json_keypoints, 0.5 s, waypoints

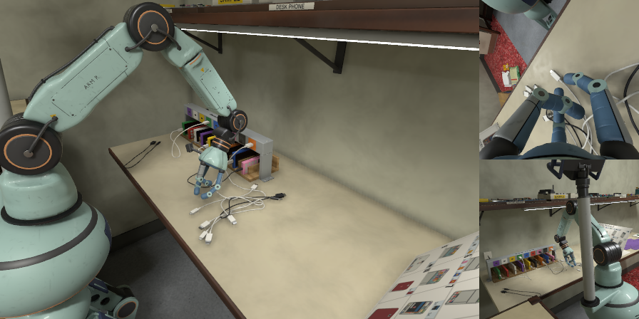R 340 -99 51, -60 -10 -79, 78 14 -61, 27, tips 0 29 103, 15 8 147, -16 9 147. Base. Camera 1 -731 536, 55 69 -46, 79 -62 1
{"arm": {"points": [412.4, -87.1, 145.6, 321.6, -102.6, 65.2, 358.0, -96.0, 36.5], "thumb": [0.0, 28.9, 102.6], "index": [15.5, 8.3, 147.1], "middle": [-15.6, 8.5, 147.0]}, "base": [0.0, 0.0, 0.000]}

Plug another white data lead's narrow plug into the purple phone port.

{"arm": {"points": [398.6, -107.1, 110.9, 307.2, -121.9, 31.0, 343.9, -115.6, 1.8], "thumb": [0.0, 29.6, 102.5], "index": [16.2, 8.5, 147.0], "middle": [-15.9, 8.6, 146.7]}, "base": [0.2, 0.0, 0.000]}
